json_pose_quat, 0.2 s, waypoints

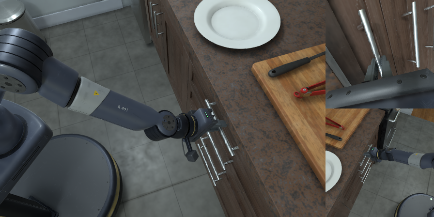R 387 -632 32, 58 -59 -57, -40 40 -82, 12. Camera 37 -659 718, 42 27 -87, 46 -89 -6
{"arm": {"position": [0.387, -0.632, 0.032], "rotation": [0.176, -0.338, 0.817, -0.431], "gripper": 0.012}}

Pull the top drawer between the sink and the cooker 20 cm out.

{"arm": {"position": [0.382, -0.628, 0.031], "rotation": [0.176, -0.340, 0.817, -0.432], "gripper": 0.000}}
